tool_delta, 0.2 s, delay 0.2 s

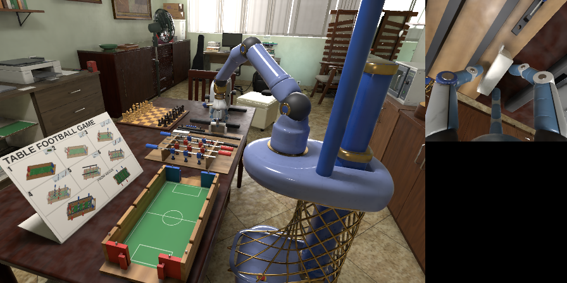R 51 548 1325, -1 100 -5, 15 5 99, 54, tips 0 -35 146, 30 17 146, -30 17 147. Base. Camera 620, 1 45 89, 100 -3 0

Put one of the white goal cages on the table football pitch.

R500500500500500500477t500510500i492495500m510494500
